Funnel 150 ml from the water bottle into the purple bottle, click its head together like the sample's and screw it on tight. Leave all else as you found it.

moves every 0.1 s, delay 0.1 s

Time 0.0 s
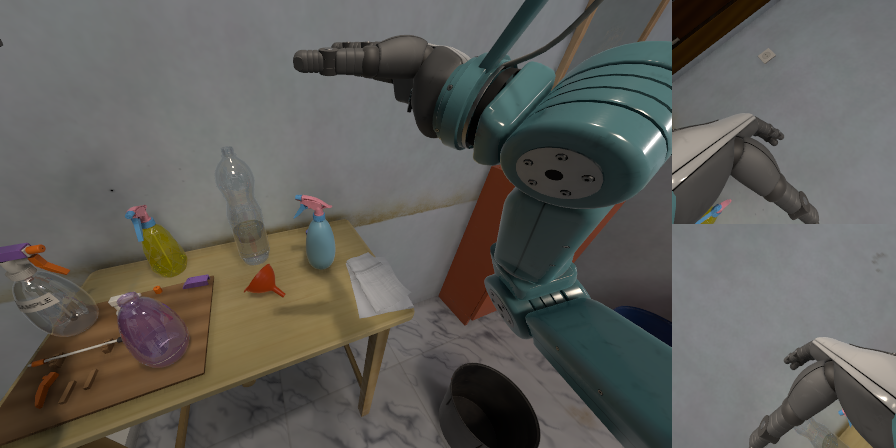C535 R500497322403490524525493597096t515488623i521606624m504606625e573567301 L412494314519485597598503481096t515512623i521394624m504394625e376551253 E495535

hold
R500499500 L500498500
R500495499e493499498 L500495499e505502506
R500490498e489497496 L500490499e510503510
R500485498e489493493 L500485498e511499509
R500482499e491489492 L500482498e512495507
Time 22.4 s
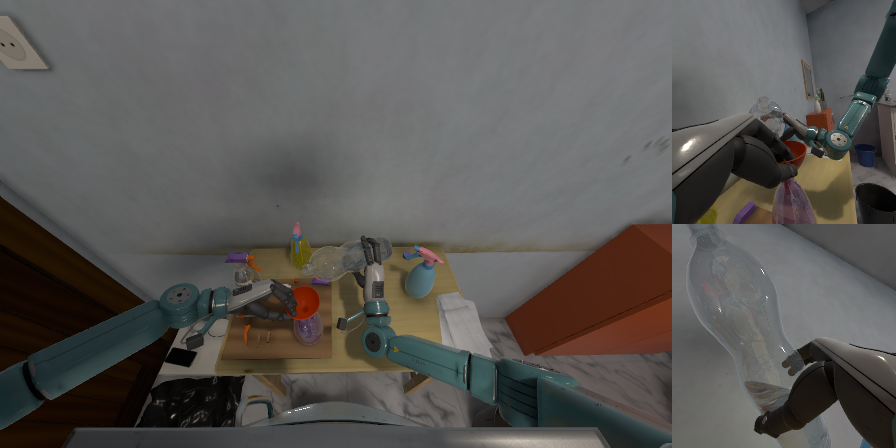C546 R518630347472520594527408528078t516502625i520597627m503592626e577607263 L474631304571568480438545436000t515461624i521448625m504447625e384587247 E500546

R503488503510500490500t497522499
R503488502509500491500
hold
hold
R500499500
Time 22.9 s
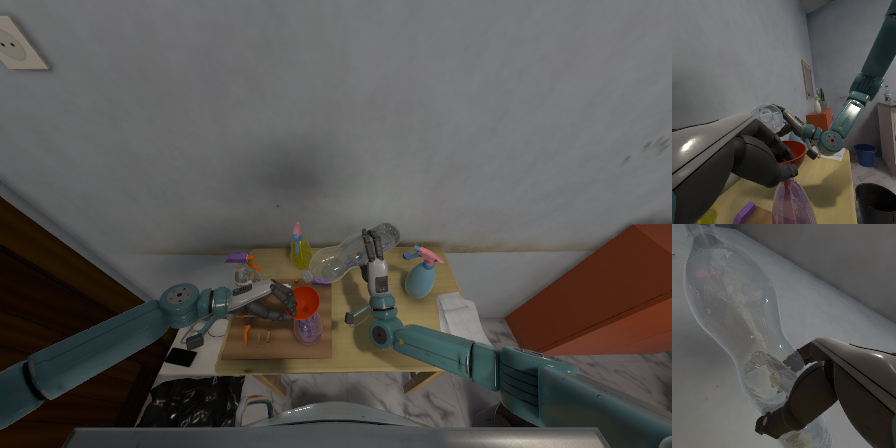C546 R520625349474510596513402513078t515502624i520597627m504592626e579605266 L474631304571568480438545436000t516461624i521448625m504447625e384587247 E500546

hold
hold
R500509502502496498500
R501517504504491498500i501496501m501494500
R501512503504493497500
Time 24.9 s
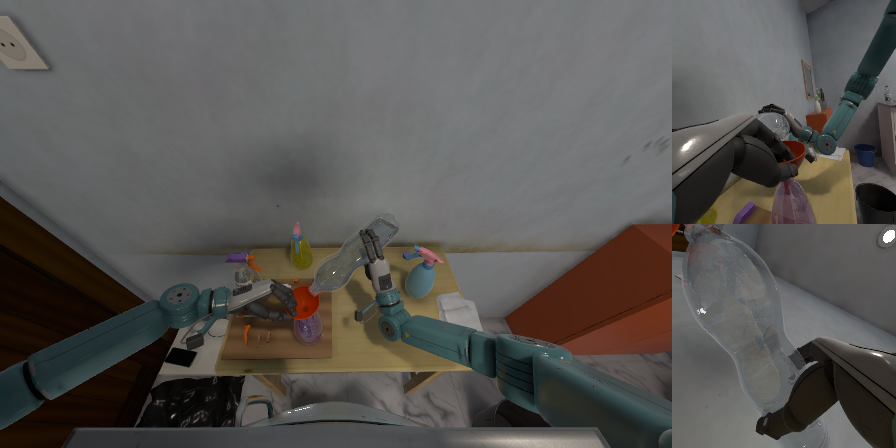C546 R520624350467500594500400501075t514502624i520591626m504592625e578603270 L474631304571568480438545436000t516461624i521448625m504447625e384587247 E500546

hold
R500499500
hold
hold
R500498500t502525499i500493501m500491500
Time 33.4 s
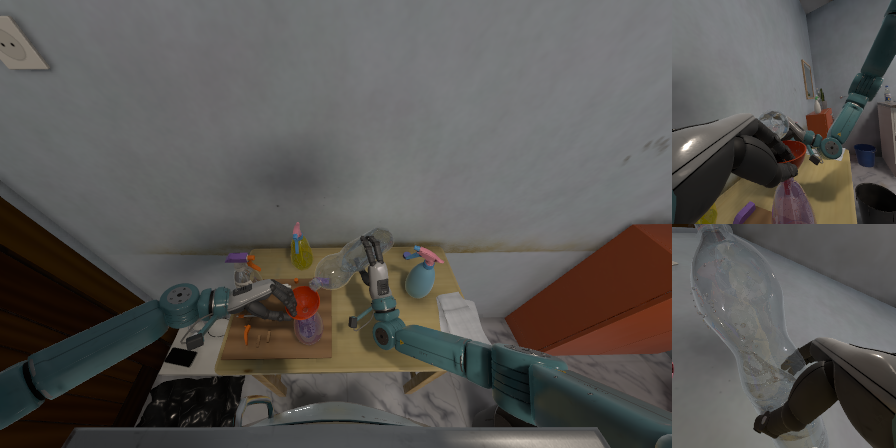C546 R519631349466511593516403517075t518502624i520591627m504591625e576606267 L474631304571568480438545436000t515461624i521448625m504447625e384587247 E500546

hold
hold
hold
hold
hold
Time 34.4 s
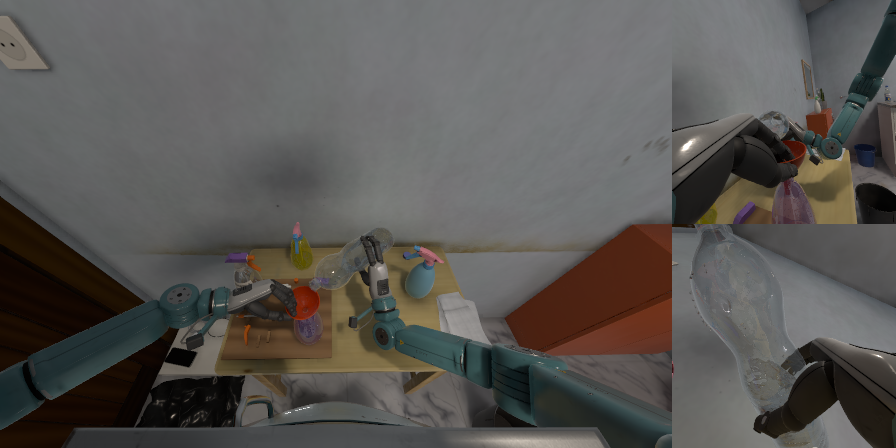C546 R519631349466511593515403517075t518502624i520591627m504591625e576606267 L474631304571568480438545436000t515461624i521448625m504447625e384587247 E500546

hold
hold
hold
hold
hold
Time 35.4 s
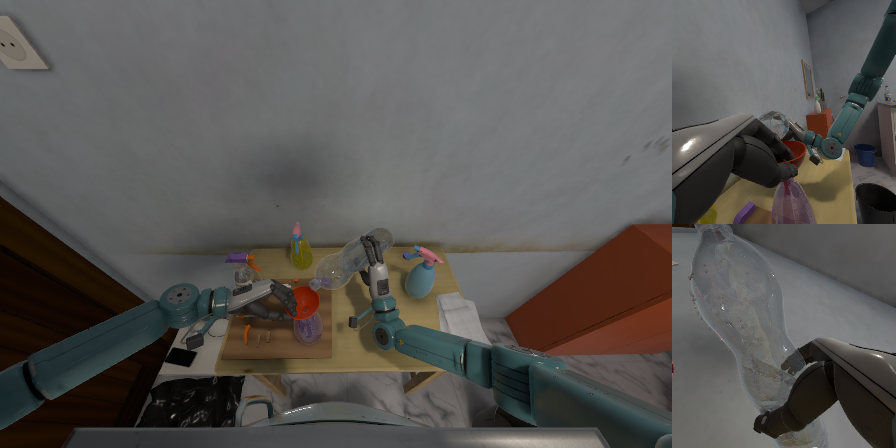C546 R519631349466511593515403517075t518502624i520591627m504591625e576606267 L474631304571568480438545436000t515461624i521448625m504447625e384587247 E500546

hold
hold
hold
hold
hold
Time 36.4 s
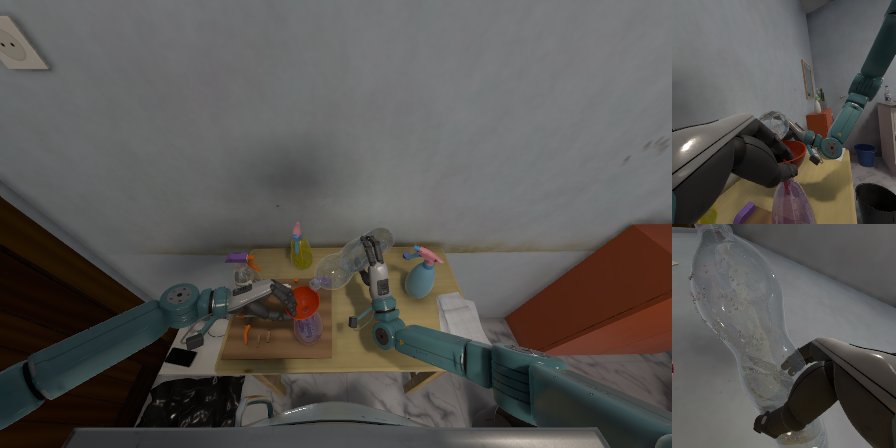C546 R519631349466511593516403517075t518502624i520591627m504591625e576606267 L474631304571568480438545436000t515461624i521448625m504447625e384587247 E500546

hold
hold
hold
hold
hold
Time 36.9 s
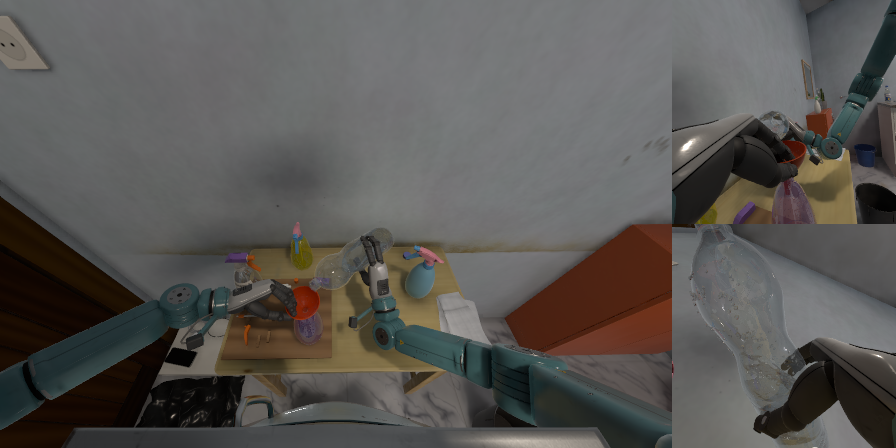C546 R519631349466511593515403517075t518502624i520591627m504591625e576606267 L474631304571568480438545436000t515461624i521448625m504447625e384587247 E500546

hold
hold
hold
hold
hold
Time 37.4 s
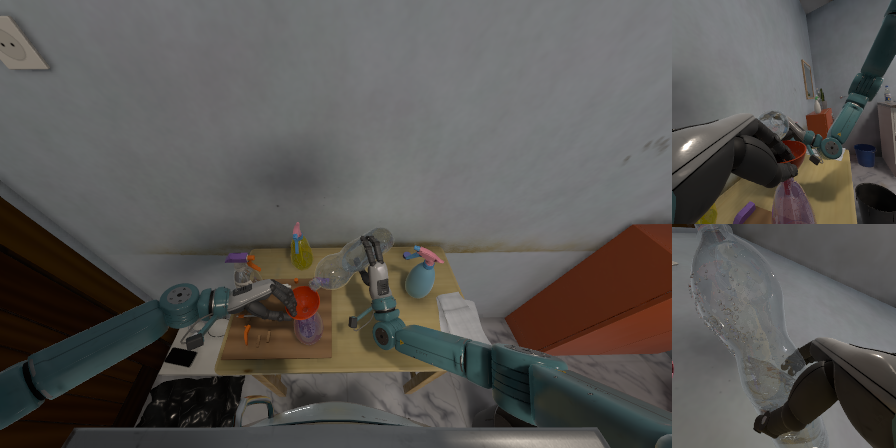C546 R519631349466511593516403517075t518502624i520591627m504591625e576606267 L474631304571568480438545436000t515461624i521448625m504447625e384587247 E500546

hold
hold
hold
hold
hold
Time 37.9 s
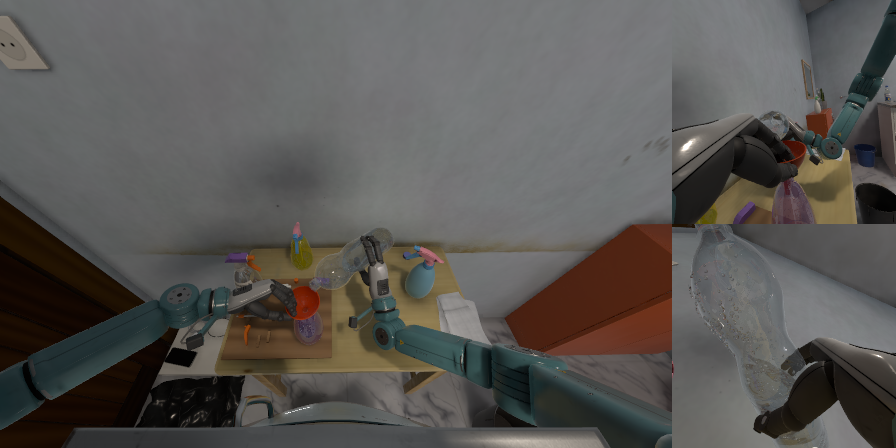C546 R519631349466511593516403517075t518502624i520591627m504591625e576606267 L474631304571568480438545436000t515461624i521448625m504447625e384587247 E500546

hold
hold
hold
hold
hold
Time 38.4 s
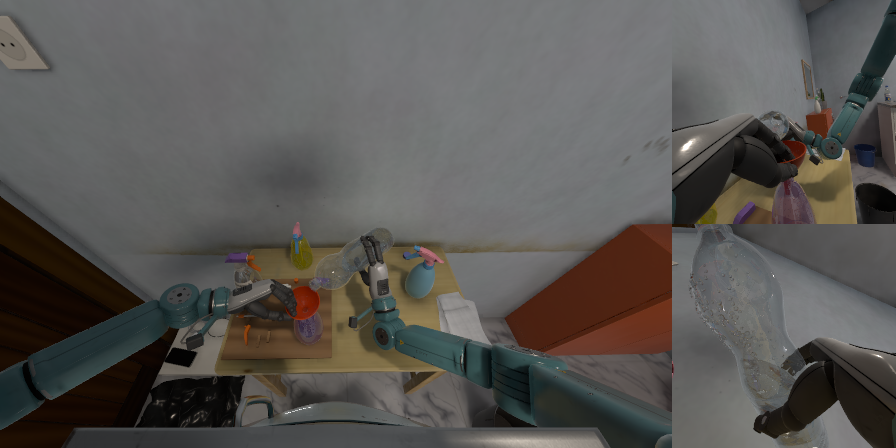C546 R519631349466511593515403517075t518502624i520591627m504591625e576606267 L474631304571568480438545436000t515461624i521448625m504447625e384587247 E500546

hold
hold
hold
hold
hold
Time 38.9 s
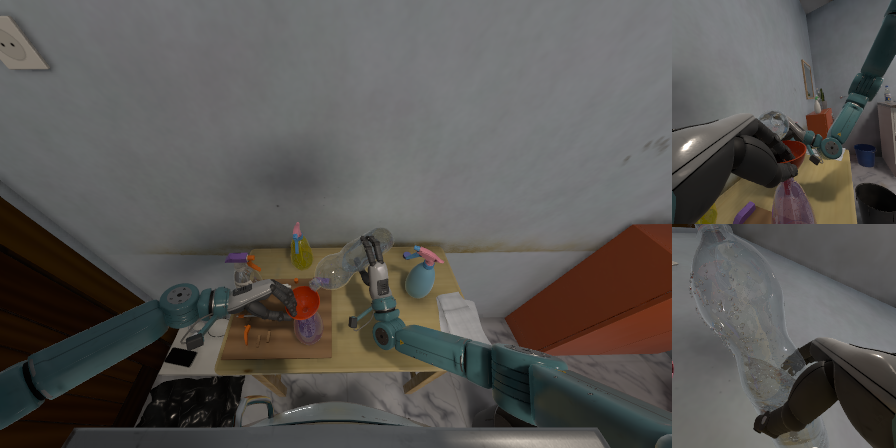C546 R519631349466511593515403517075t518502624i520591627m504591625e576606267 L474631304571568480438545436000t515461624i521448625m504447625e384587247 E500546

hold
hold
hold
hold
hold
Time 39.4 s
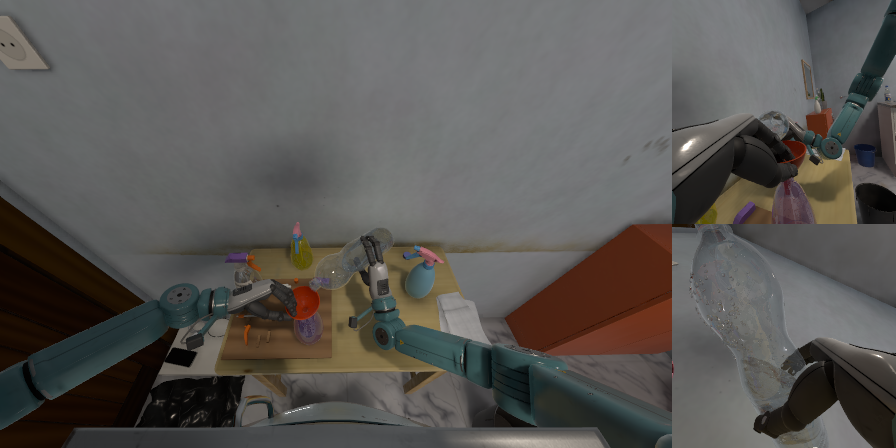C546 R519631349466511593516403517075t518502624i520591627m504591625e576606267 L474631304571568480438545436000t515461624i521448625m504447625e384587247 E500546

hold
hold
hold
hold
hold
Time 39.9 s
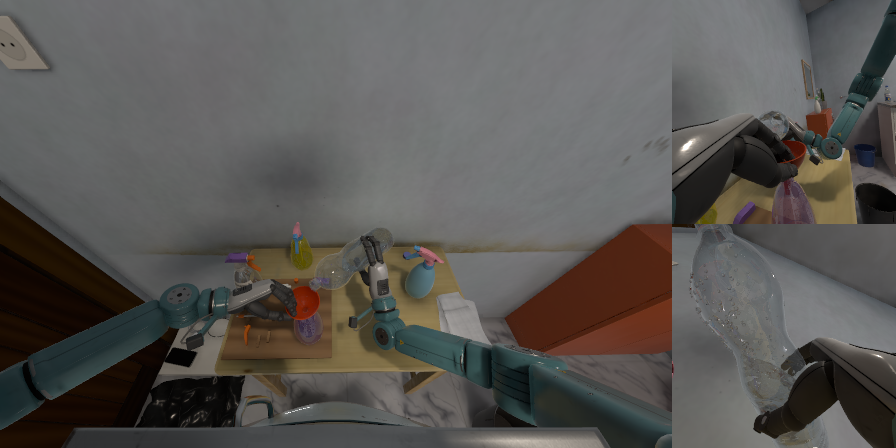C546 R519631349466511593515403517075t518502624i520591627m504591625e576606267 L474631304571568480438545436000t515461624i521448625m504447625e384587247 E500546

hold
hold
hold
hold
hold
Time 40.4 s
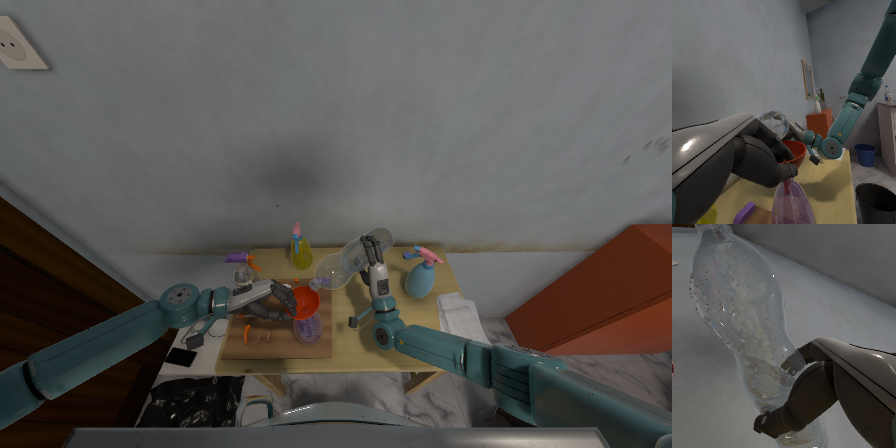C546 R519631349466511593516403517075t518502624i520591627m504591625e576606267 L474631304571568480438545436000t515461624i521448625m504447625e384587247 E500546

hold
hold
hold
hold
hold
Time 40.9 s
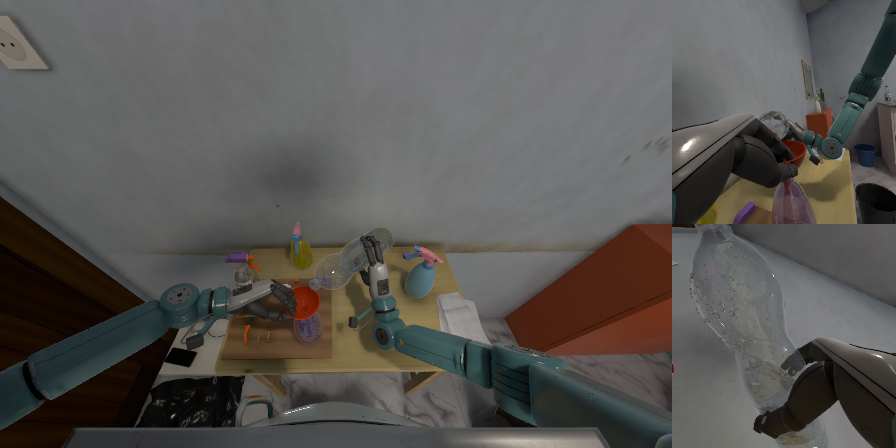C546 R519631349466511593516403517075t518502624i520591627m504591625e576606267 L474631304571568480438545436000t515461624i521448625m504447625e384587247 E500546

hold
hold
hold
hold
hold
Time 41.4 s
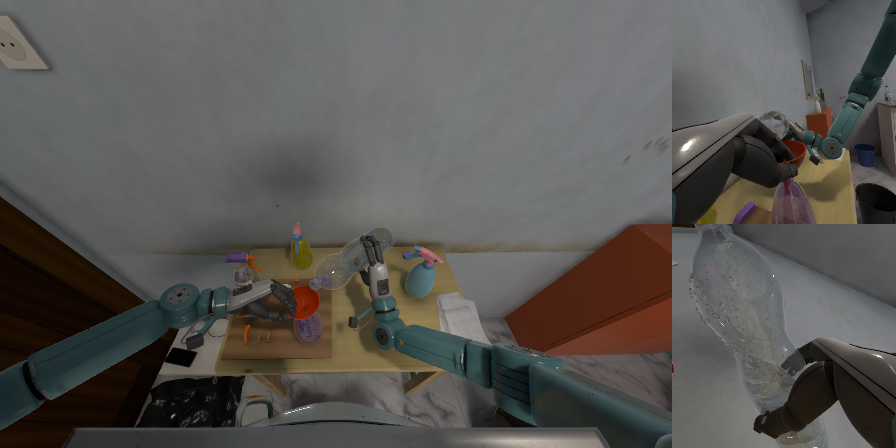C546 R519631349466511593516403517075t518502624i520591627m504591625e576606267 L474631304571568480438545436000t515461624i521448625m504447625e384587247 E500546

hold
hold
hold
hold
hold
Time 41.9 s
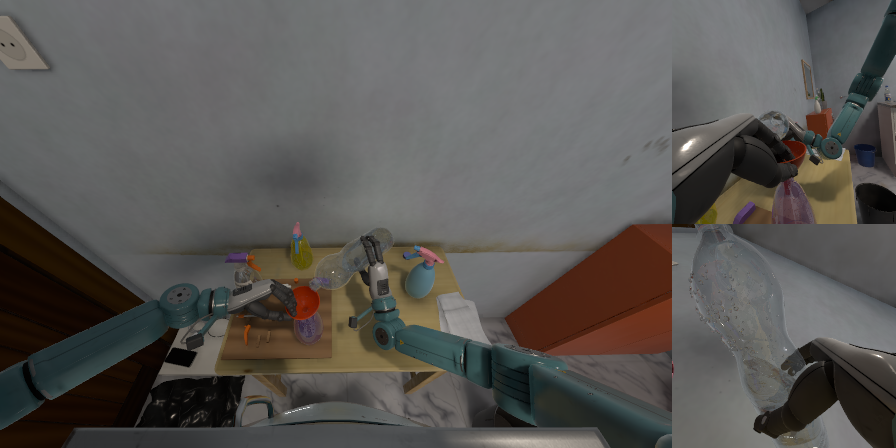C546 R519631349466511593516403517075t518502624i520591627m504591625e576606267 L474631304571568480438545436000t515461624i521448625m504447625e384587247 E500546

hold
hold
hold
hold
hold
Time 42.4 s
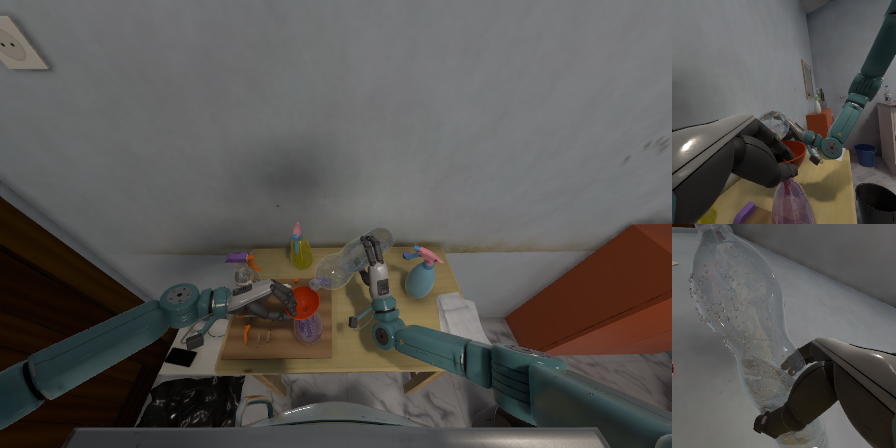C546 R519631349466511593516403517075t518502624i520591627m504591625e576606267 L474631304571568480438545436000t515461624i521448625m504447625e384587247 E500546

hold
hold
hold
hold
hold
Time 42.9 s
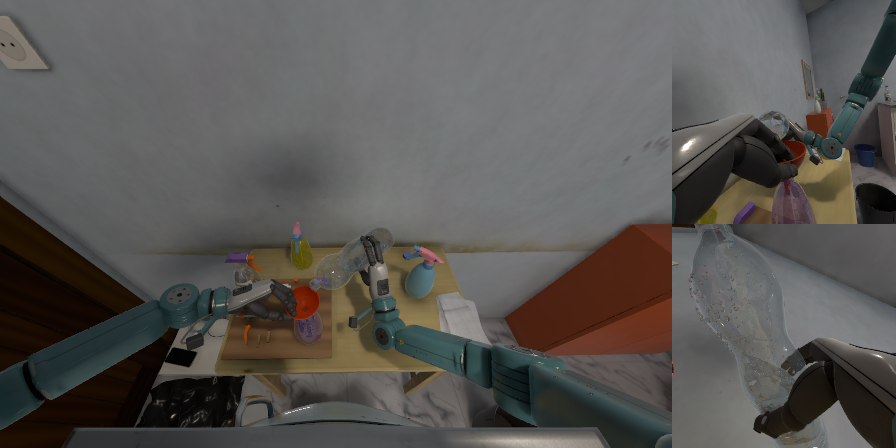C546 R519631349466511593516403517075t518502624i520591627m504591625e576606267 L474631304571568480438545436000t515461624i521448625m504447625e384587247 E500546

hold
hold
hold
hold
hold
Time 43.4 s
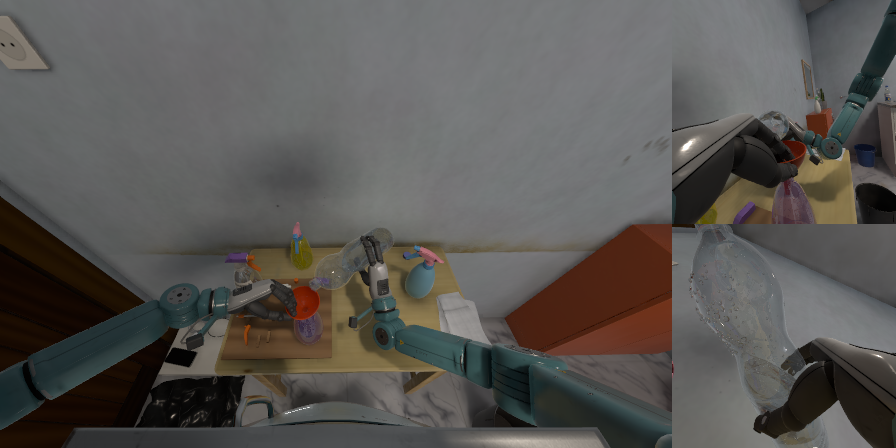C546 R519631349466511593516403517075t518502624i520591627m504591625e576606267 L474631304571568480438545436000t515461624i521448625m504447625e384587247 E500546

R500499499502500498500
R501498499504500497500
R501496499504500497500
R501494500504500497500
R501494500504500497500
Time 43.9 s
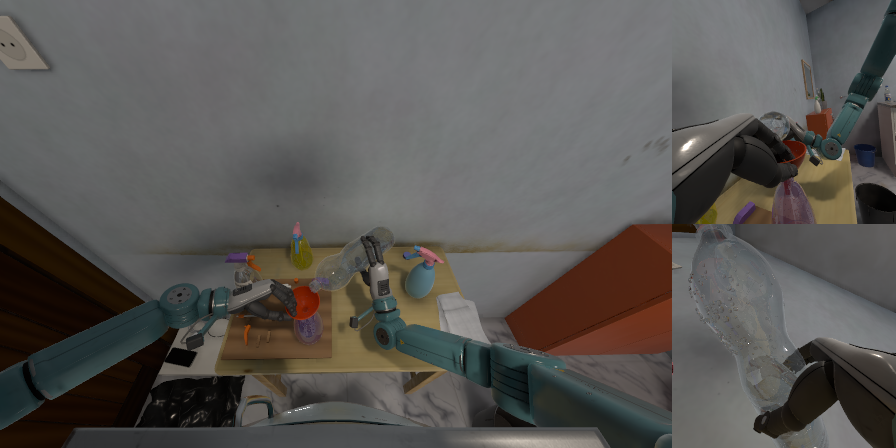C546 R520631349466509594513402514075t518502624i520591627m504591625e575605268 L474631304571568480438545436000t515461624i521448625m504447625e384587247 E500546

R501494501504500496500
R500494501503500496500
R500493501503500496500
R501493500504500497500
R501493500504500497500
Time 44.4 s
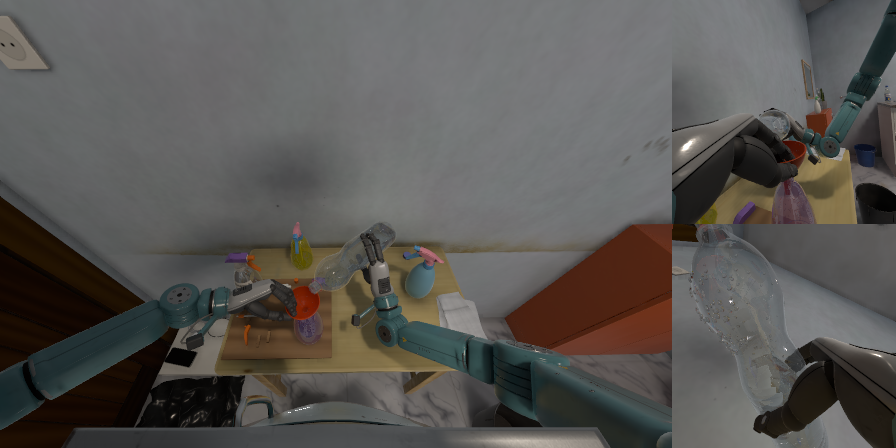C546 R520628350466506594508401509075t518502624i520591627m504591625e577605269 L474631304571568480438545436000t515461624i521448625m504447625e384587247 E500546

R500494500504500497500
R500494500503500496500
R500493500503500496500
R500493500503500497500
R500495500503500498500
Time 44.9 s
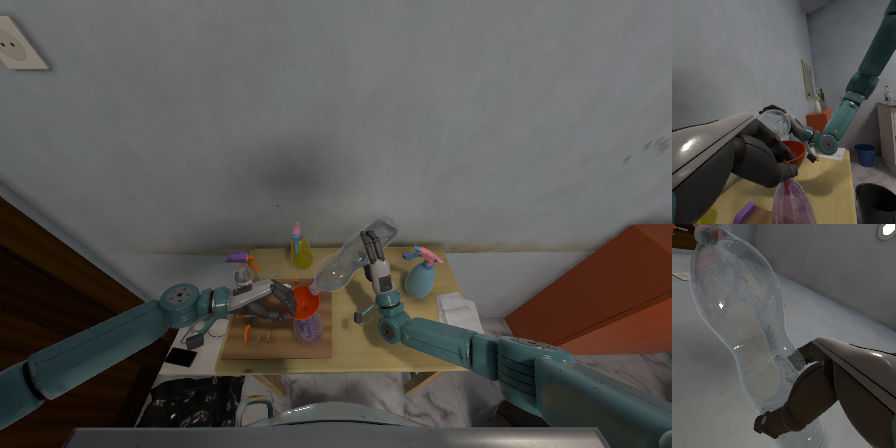C546 R520625350467502594502400503075t517502624i520591627m504591625e578604270 L474631304571568480438545436000t515461624i521448625m504447625e384587247 E500546

R500496500502500498500
R500497500
R500497500501500499500
R500497499501500499500
R500497499501500499500
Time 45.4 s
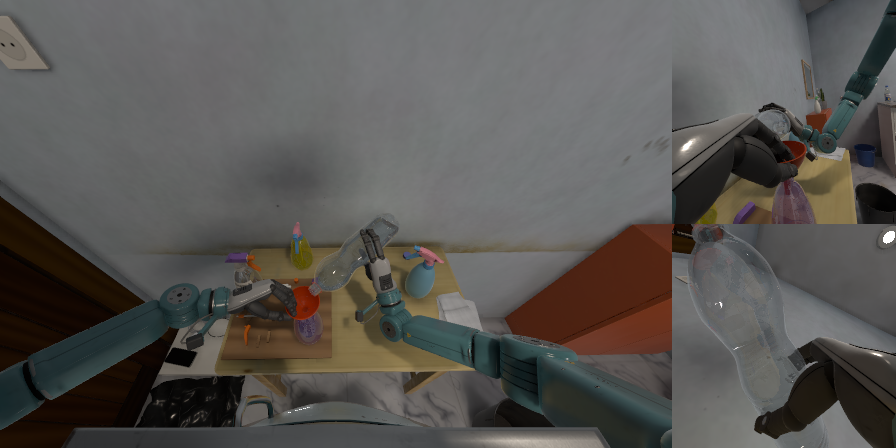C546 R520623350467500594500400500075t517502624i520591627m504591626e579603270 L474631304571568480438545436000t515461624i521448625m504447625e384587247 E500546

hold
R500499500
hold
hold
hold
